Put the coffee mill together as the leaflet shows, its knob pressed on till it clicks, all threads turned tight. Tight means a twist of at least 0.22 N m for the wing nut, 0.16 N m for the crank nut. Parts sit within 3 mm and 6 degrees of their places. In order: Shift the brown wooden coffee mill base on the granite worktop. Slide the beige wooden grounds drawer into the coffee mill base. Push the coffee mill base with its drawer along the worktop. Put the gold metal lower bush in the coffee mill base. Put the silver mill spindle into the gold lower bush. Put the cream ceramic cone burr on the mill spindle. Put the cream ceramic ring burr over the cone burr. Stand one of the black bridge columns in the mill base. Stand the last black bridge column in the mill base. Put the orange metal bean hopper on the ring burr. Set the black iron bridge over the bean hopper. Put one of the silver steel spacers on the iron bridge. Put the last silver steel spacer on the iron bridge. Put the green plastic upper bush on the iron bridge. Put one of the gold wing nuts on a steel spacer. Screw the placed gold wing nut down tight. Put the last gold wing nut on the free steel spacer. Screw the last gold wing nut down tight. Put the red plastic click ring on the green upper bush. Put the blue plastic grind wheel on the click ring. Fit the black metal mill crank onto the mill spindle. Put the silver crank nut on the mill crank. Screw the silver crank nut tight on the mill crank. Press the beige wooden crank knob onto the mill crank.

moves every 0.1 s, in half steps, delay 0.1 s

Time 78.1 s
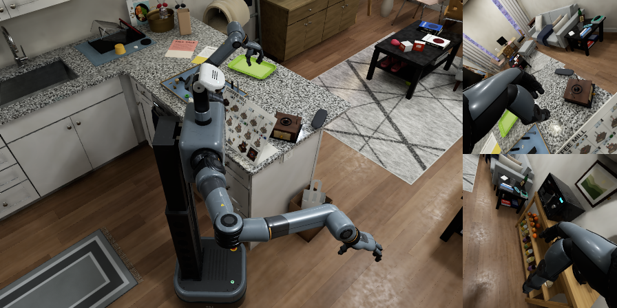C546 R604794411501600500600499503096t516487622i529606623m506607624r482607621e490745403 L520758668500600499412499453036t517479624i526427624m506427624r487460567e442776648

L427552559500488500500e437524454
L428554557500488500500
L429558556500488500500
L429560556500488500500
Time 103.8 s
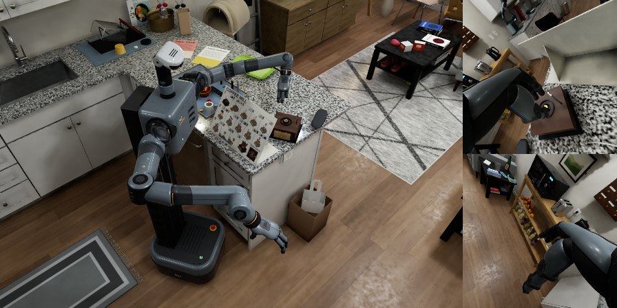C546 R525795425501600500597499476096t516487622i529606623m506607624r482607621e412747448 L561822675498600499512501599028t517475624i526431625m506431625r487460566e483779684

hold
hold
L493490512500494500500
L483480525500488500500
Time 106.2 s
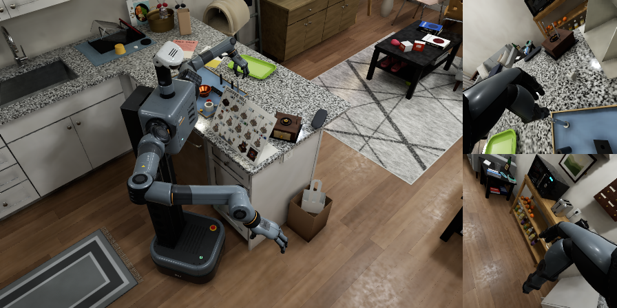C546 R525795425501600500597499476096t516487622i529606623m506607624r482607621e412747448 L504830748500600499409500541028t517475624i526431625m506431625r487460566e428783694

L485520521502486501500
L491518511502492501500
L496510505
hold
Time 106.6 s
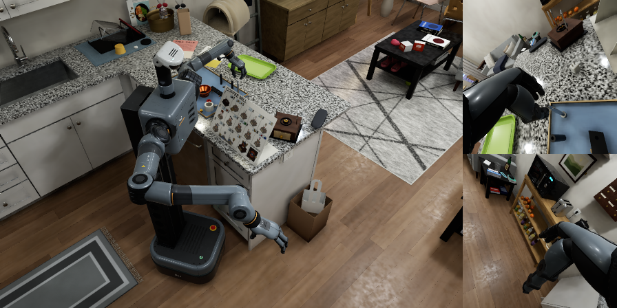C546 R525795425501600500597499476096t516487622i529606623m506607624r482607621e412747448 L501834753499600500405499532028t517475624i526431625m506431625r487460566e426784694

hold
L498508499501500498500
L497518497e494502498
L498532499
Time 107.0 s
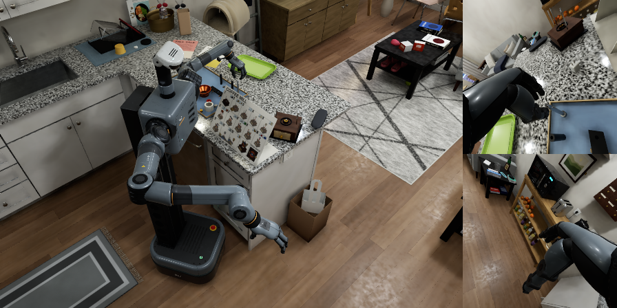C546 R525795425501600500597499476096t516487622i529606623m506607624r482607621e412747448 L501835753500600501405500532028t517475624i526431625m506431625r487460566e426784693

L500544500
L500548500
R500500500 L500548500
L500548500
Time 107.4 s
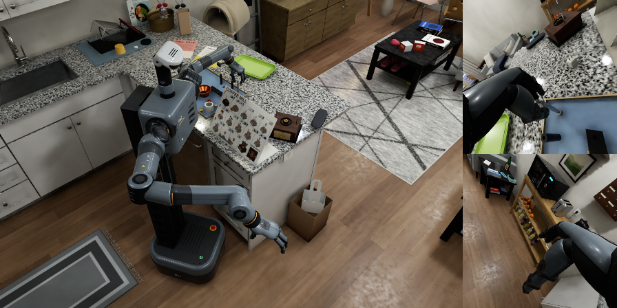C546 R525795425501600500597499476096t516487622i529606623m506607624r482607621e412747448 L500845753500600501405500532028t517475624i526431625m506431625r487460566e427787692

L500544500
L500530500
L500516500
hold
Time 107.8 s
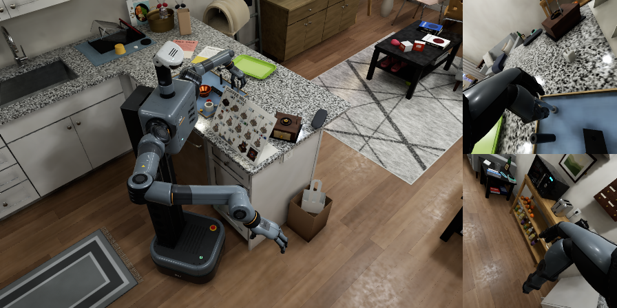C546 R525795425501600500597499476096t516487622i529606623m506607624r482607621e412747448 L500853753500600501405500532028t517475624i526431625m506431625r487460566e430790691

L500500500
L500500500t500497500i500504500m500503500
Lt500495500i499506500m500506500
Lt500495500i499506500
Lt500495500i499506500m500506500
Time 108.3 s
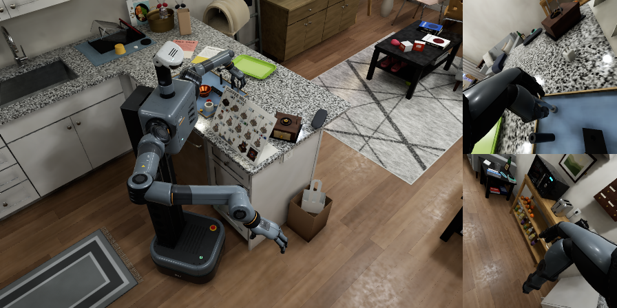C546 R525795425501600500597499476096t516487622i529606623m506607624r482607621e412747448 L500853753500600501405500532022t517473624i525434625m506434625r487460566e430790691

Lt500495500i499506500m500506500
Lt500495500i499507500m500506500
Lt500495500i499507500m500506500
Lt500495500i499507500m500506500
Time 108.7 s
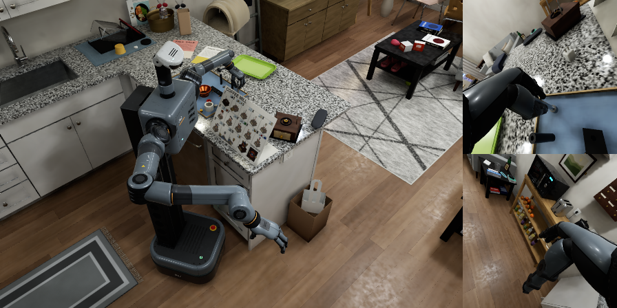C546 R525795425501600500597499476096t516487622i529606623m506607624r482607621e412747448 L500853753500600501405500532009t517467624i525442625m506441625r487460566e430790691

Lt500499499i500503499m500504499
Lt501494498i500504498m500502498
Lt501489496i500505497m500503497r500500497
Lt502486495i500506497m500504497
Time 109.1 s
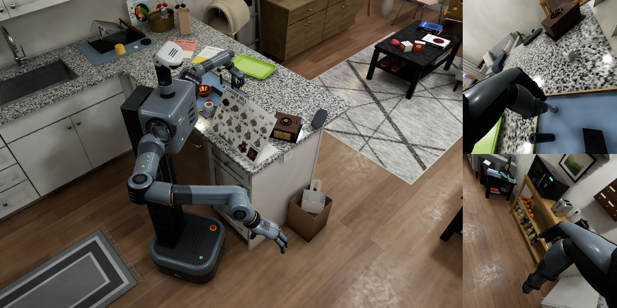C546 R525796425501600500597499476096t516487622i529606623m506607624r482607621e412747448 L500853753500600501405500532004t517466624i524446625m506445625r487460566e430790691

Lt501487496r500500497
Lt501489497m500505498r500500497
Lr500500497
Lr500500497
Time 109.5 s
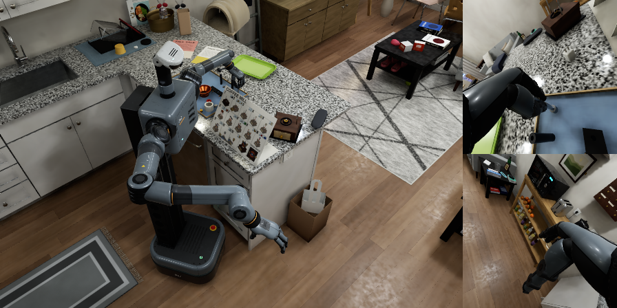C546 R525795425501600500597499476096t516487622i529606623m506607624r482607621e412747448 L500853753500600501405500532002t517464623i524446624m506444624r487460563e430790691

hold
L500496500r500499497
L500482500
L501466498
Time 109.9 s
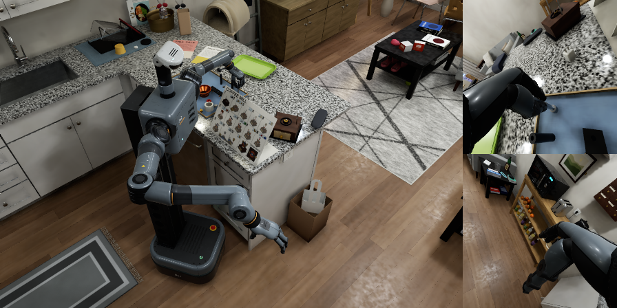C546 R525795425501600500597499476096t516487622i529606623m506607624r482607621e412747448 L500853753500600501405500532002t517464623i524446624m506444625r487460559e430790691

L502446494m500506497r500499499
L509432486500504500500
L526428465500514500500
L544432443500524500500r500499499e495478509
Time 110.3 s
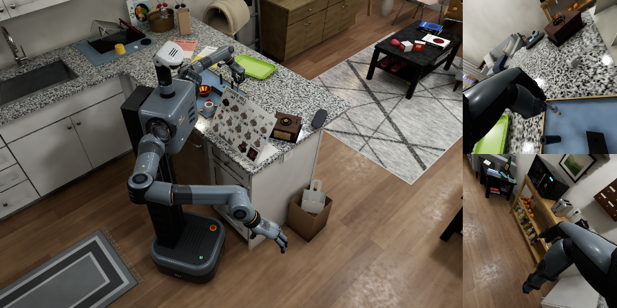C546 R525795425501600500597499476096t516487622i529606623m506607624r482607621e412747448 L501842751500600501406500533002t517464623i524446624m506445624r487458557e427787692

L556446427497528500500e505482509
L561458421497530500500
L565468419500528500500
L565474416500528500500
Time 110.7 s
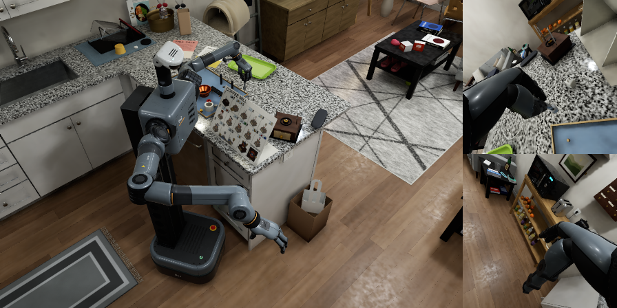C546 R525796425501600500597499476096t516487622i529606623m506607624r482607621e412747448 L513830736500600501414500551002t517464623i524446624m506445624r486457556e427784694

L566480415498528499500
L566482415498526499500
L568486413500526500500e543490507
L568490413500526500500
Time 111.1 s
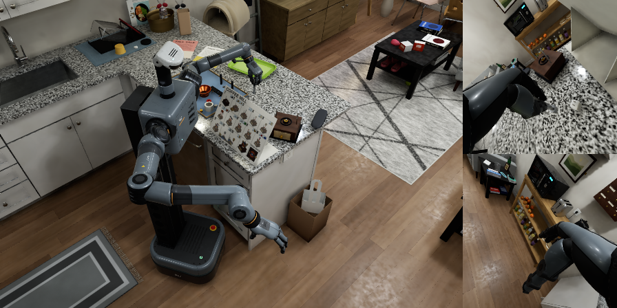C546 R525795425501600500597499476096t516487622i529606623m506607624r482607621e412747448 L528825717500600501427500568002t517464623i524446624m506445624r486457556e435784695

L566492415498526499500
L565494413498528499500
L565496413500528500500
L566498415500526500500
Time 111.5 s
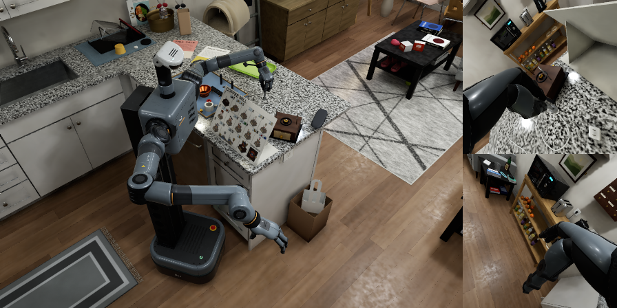C546 R525795425501600500597499476096t516487622i529606623m506607624r482607621e412747448 L542824698500600500443500582002t517464623i524446624m506445624r486457556e447782695

L566500415498526499500
L566504415498528499500
L565508416500528497500
L563512419500528497500
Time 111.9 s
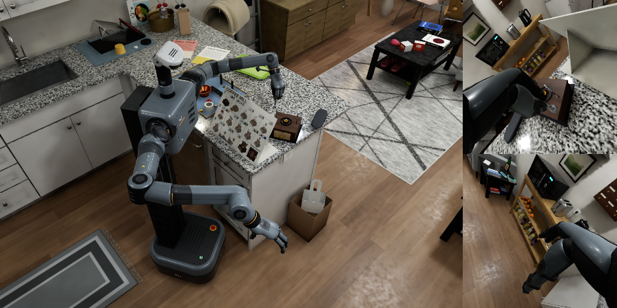C546 R525795425501600500597499476096t516487622i529606623m506607624r482607621e412747448 L557824679499600500461500592002t517464623i524446624m506445624r486457556e464781692

L551516433500526500500
L539516449500522500500
L525518466500516497500
L512516482500508497500
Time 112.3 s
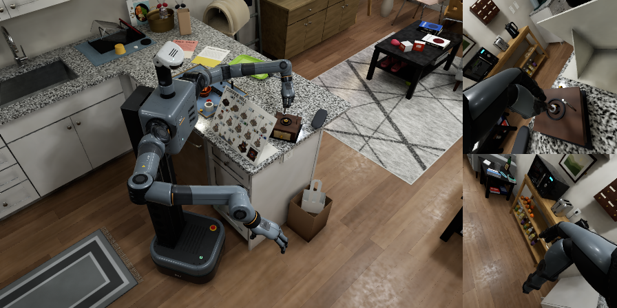C546 R525796425501600500597499476096t516487622i529606623m506607624r482607621e412747448 L569828664499600501480499598002t517464623i524446624m506445624r486457556e480783684

L503510493
hold
hold
hold
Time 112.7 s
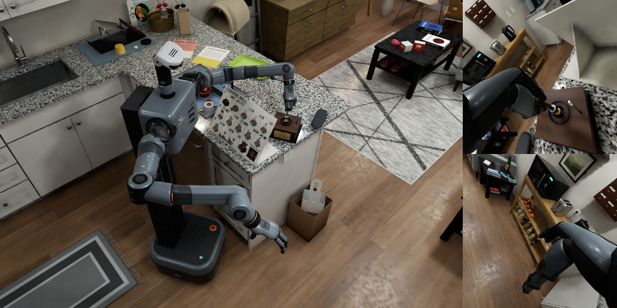C546 R525795425501600500597499476096t516487622i529606623m506607624r482607621e412747448 L571830661500600500484500599002t517464623i524446624m506445624r486457556e483784682

L502502501
L502506501503502500500
L500508500
L498508499
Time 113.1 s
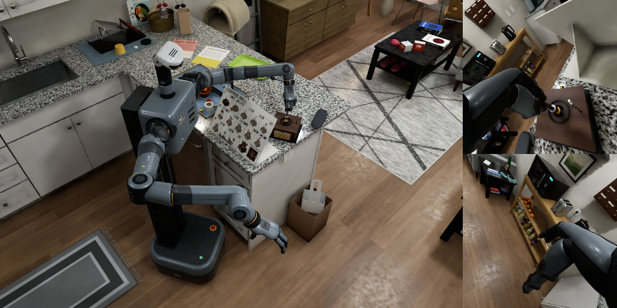C546 R525796425501600500597499476096t516487622i529606623m506607624r482607621e412747448 L571831662501600501484499599002t517464623i524446624m506445624r486457556e483784682

L498508499
L500508500
hold
L500506500
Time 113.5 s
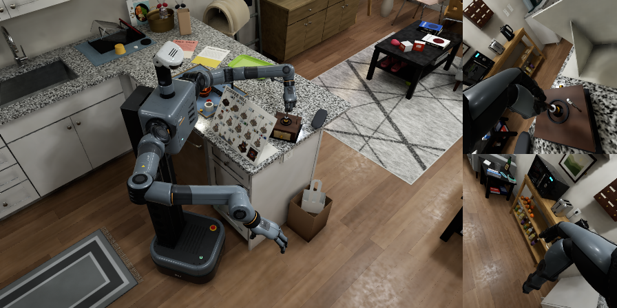C546 R525795425501600500597499476096t516487622i529606623m506607624r482607621e412747448 L571832661501600502485499599002t517464623i524446624m506445624r486457556e483785682

hold
hold
hold
hold
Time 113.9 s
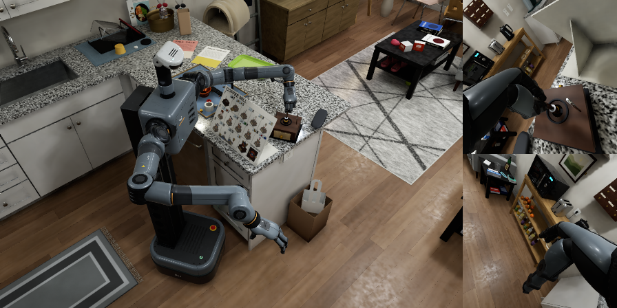C546 R525796425501600500597499476096t516487622i529606623m506607624r482607621e412747448 L571833661501600502485498599002t517464623i524446624m506445624r486457556e483785681

hold
L498496499
hold
hold
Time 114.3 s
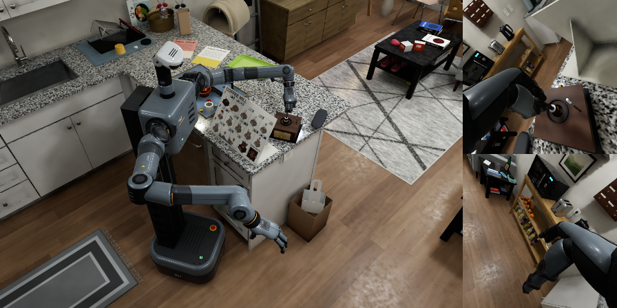C546 R525795425501600500597499476096t516487622i529606623m506607624r482607621e412747448 L571833661501600502485498599002t517464623i524446624m506445624r486457556e483785681

hold
L500504500
L500506500t502488496i500505499m500505498
L500508500
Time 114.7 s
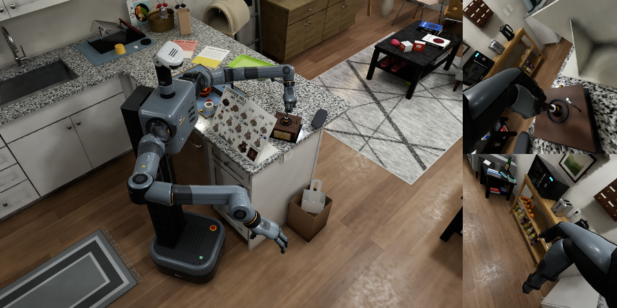C546 R525795425501600500597499476096t516487622i529606623m506607624r482607621e412747448 L571833661501600502485498599002t517464623i524446624m506445624r486457556e483785681

L500508500t501491497i500504499m500504498
Lt500497499i500502499m500502499
Lt500501500i500500499m500500499
Lt500502500i500499499m500499499
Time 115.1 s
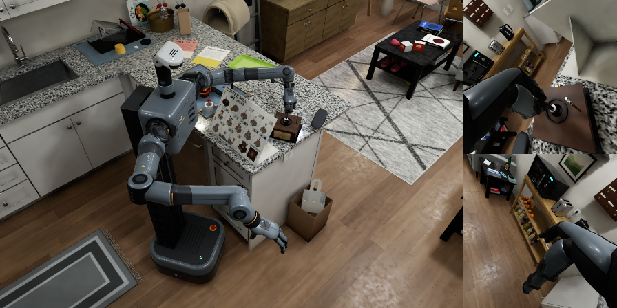C546 R525796425501600500597499476096t516487622i529606623m506607624r482607621e412747448 L571835661501600502485499599003t517464623i524445625m506444625r486457556e483786681

Lt500502500i500498500m500498500
Lt500502500i500497500m500497500
L500500500t500505500i501492500m500494500r500501502
Lt500506500i501491500m500493500r500501505
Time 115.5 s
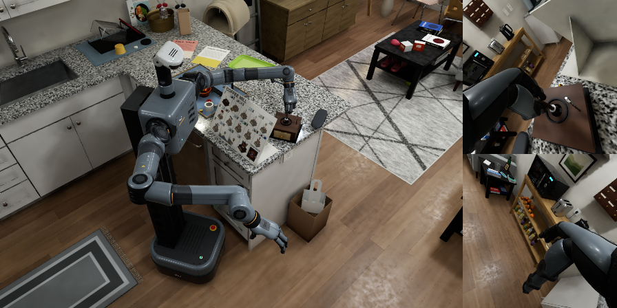C546 R525795425501600500597499476096t516487622i529606623m506607624r482607621e412747448 L571835661501600502485498599008t517467623i524443625m506442624r486457556e483786681

Lr500502506
Lt500502500r500502506
L500498500r500501505
L500486500m500499500r500500504
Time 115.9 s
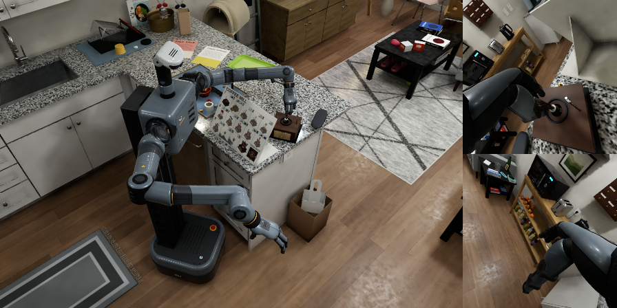C546 R525796425501600500597499476096t516487622i529606623m506607624r482607621e412747448 L571835661501600502485498599021t517472623i525434625m506435624r487460563e483786681

L500470500
L498452499e501476511
L498440499
L499434502
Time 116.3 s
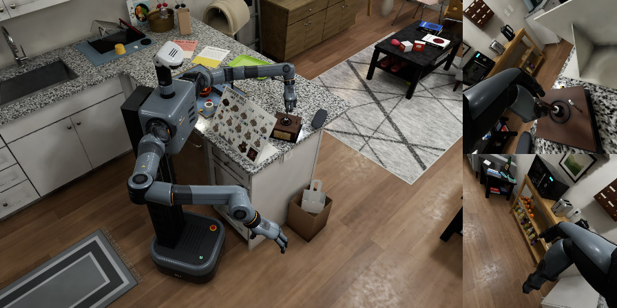C546 R525796425501600500597499476096t516487622i529606623m506607624r482607621e412747448 L571829661501600502485498599022t517472623i525434625m506434624r487460566e483783682

L500440500
L500464500
hold
L500500500
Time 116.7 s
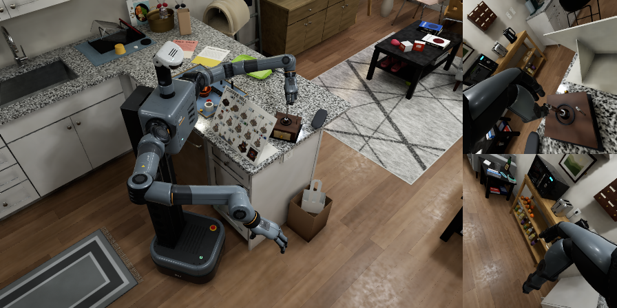C546 R525795425501600500597499476096t516487622i529606623m506607624r482607621e412747448 L571817661501600502485498599022t517472623i525434625m506434624r487460566e483779684

hold
hold
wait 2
L500502500
hold
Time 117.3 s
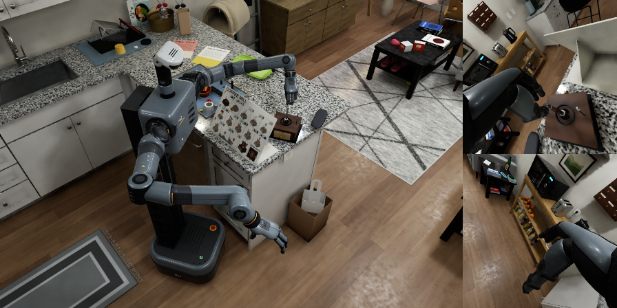C546 R525796425501600500597499476096t516487622i529606623m506607624r482607621e412747448 L571817661501600502485499599022t517472623i525434625m506434624r487460566e483779684

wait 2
Lt500501501i500498501m500501500
Lt500509502i501488503m500507496
Lt500523502i502475502m500518478
Lt500533499i503468499m500520463
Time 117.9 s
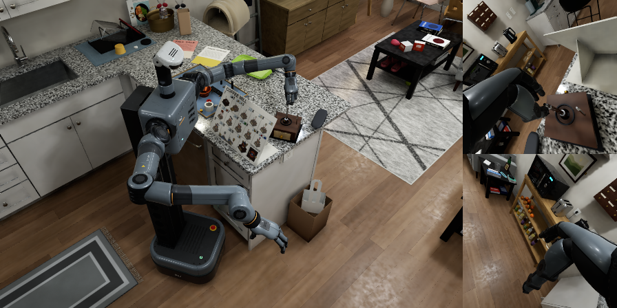C546 R525795425501600500597499476096t516487622i529606623m506607624r482607621e412747448 L571817661501600502485499599025t517475624i526430626m506436623r487460566e483779684

Lt501531496i503473496m500513463
Lm500505476
hold
Lt500503499m500500495
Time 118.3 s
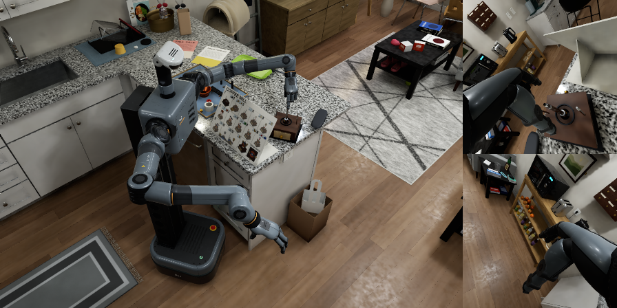C546 R525796425501600500597499476096t516487622i529606623m506607624r482607621e412747448 L571817661501600502485499599066t517510623i529398625m506457581r487460566e483779684

Lm500499496
hold
hold
hold
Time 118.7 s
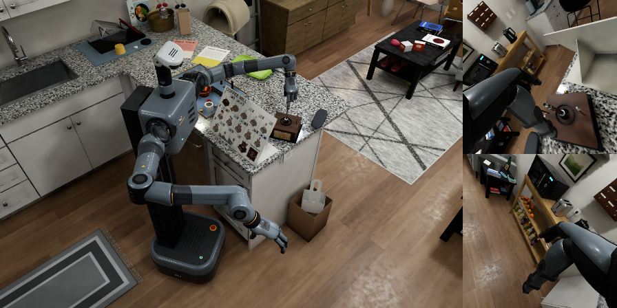C546 R525796425501600500597499476096t516487622i529606623m506607624r482607621e412747448 L571817661501600502485498599069t517513622i529397625m506456575r487460566e483779684

L496478502502498501500t500493502i500501500
L491454508500496500500t499489502i499506501
L481442521498490499500i499510500
L468444536497482500500t500494500i500501499
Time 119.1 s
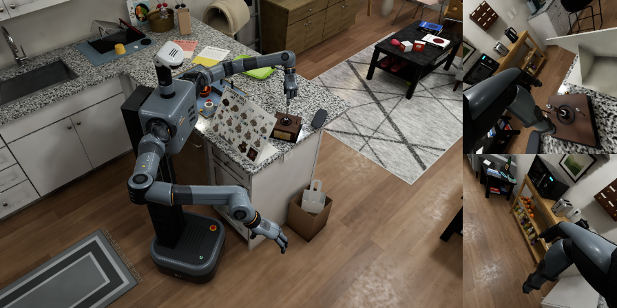C546 R525796425501600500597499476096t516487622i529606623m506607624r482607621e412747448 L570811662501600502482498598058t517505624i528404627m506456575r487460566e483777685

L458454549497472500500t500496500
L450466555497466500500t500498500i500501499
L444480560497466500500t500496500i500504500
L438492563496466499500t500489501i499512501m500500498r500500498
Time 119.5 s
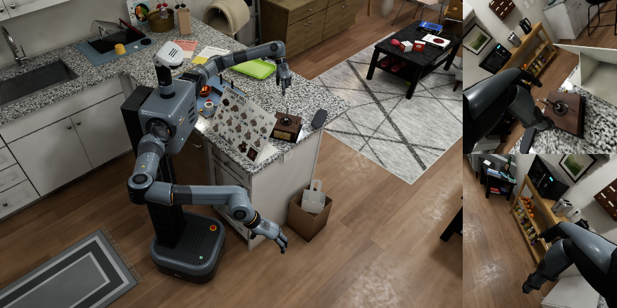C546 R525795425501600500597499476096t516487622i529606623m506607624r482607621e412747448 L560801673501600500461500592052t517500624i528406625m506456575r487460566e470773692

L434500565496464499500t500499500i500501500m500500501r500500501
L430506567497464500500t500503500m500500501r500500501
L428512567497464500500m500500501r500500501
L425518568498464499500e411530495
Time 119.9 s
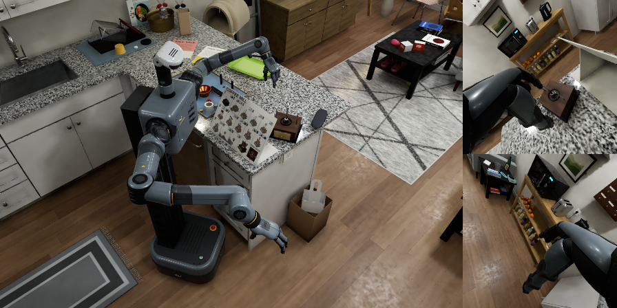C546 R525796425501600500597499476096t516487622i529606623m506607624r482607621e412747448 L545801688503600498438504578048t517497624i528409625m506456575r487460567e451780696

L422522565498464499500
L418524563497466500500
L418526563498466499500
L418528560498466499500
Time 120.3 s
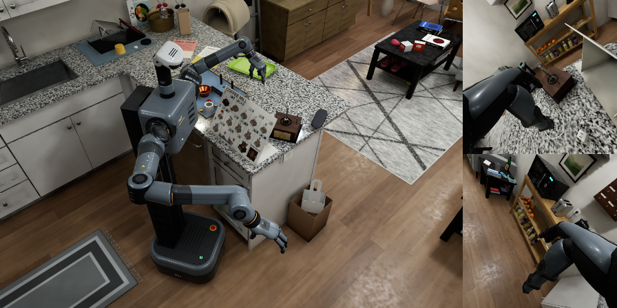C546 R525795425501600500597499476096t516487622i529606623m506607624r482607621e412747448 L528806702505600497419506558050t517499624i528409625m506456575r487460567e431787693

L416532556498466499500
L416534553498466499500
L414534552500466500500
L413536550500466500500e433512456
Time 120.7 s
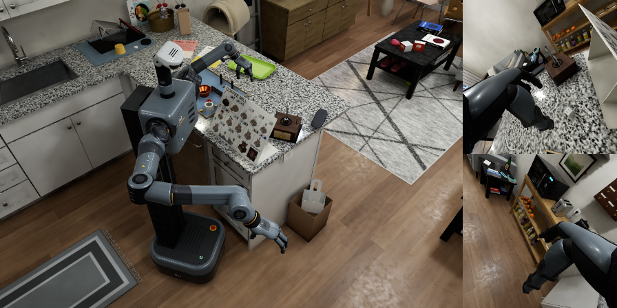C546 R525795425501600500597499476096t516487622i529606623m506607624r482607621e412747448 L509813715508600498406508534050t517499624i528409625m506456575r487460567e414793685

L415538547500466497500
L415538545500468497500
L412538542500468497500
L410540541498466499500
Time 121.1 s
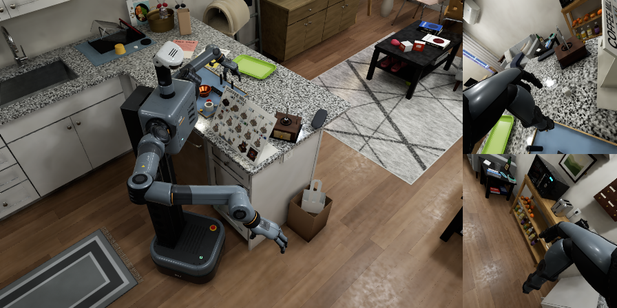C546 R525795425501600500597499476096t516487622i529606623m506607624r482607621e412747448 L490821726510599500401510509050t517499624i528409625m506456575r487460567e400797674

L412542539500466497500e479534440
L411544536501466498500e488540439
L412544532501466498500e484524443
L411544531501466498500e480512448
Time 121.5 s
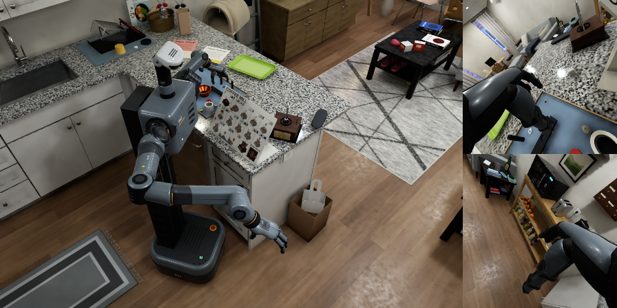C546 R525796425501600500597499476096t516487622i529606623m506607624r482607621e412747448 L470830734512599503402513483050t517499624i528409625m506456575r487460567e394803660

L409546530501466498500e482512449
L408546528501464498500e488512452
L411546524501464498500
L416548522501464498500
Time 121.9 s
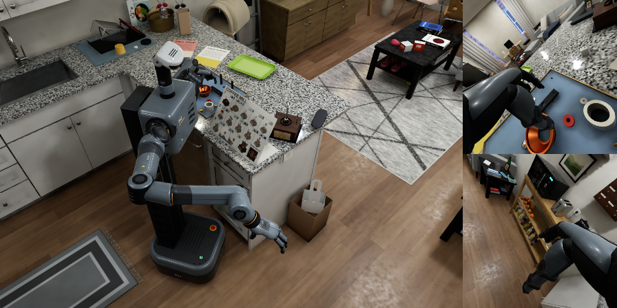C546 R525795425501600500597499476096t516487622i529606623m506607624r482607621e412747448 L450840741513599507411515457050t517499624i528409625m506456575r487460567e390806649

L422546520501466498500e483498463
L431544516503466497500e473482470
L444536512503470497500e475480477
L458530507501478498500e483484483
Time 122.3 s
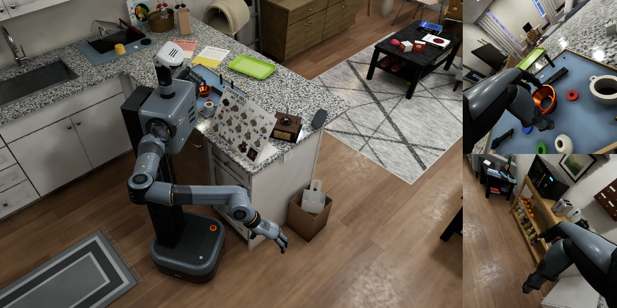C546 R525796425501600500597499476096t516487622i529606623m506607624r482607621e412747448 L433850745513599511425517436050t517499624i528408625m506456575r487460567e387805641

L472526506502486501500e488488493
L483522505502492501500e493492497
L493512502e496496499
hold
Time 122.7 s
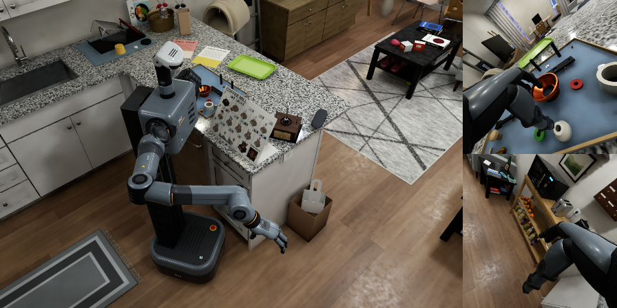C546 R525795425501600500597499476096t516487622i529606623m506607624r482607621e412747448 L428855747512598513432518429050t517499624i528408625m506456575r487460567e384802639

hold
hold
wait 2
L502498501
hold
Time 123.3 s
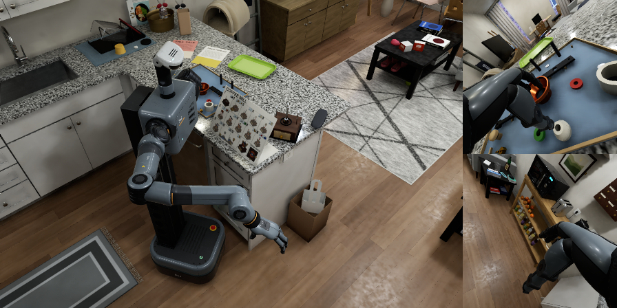C546 R525795425501600500597499476096t516487622i529606623m506607624r482607621e412747448 L428855747512598513432518429050t517499624i528408625m506456575r487460567e384802639

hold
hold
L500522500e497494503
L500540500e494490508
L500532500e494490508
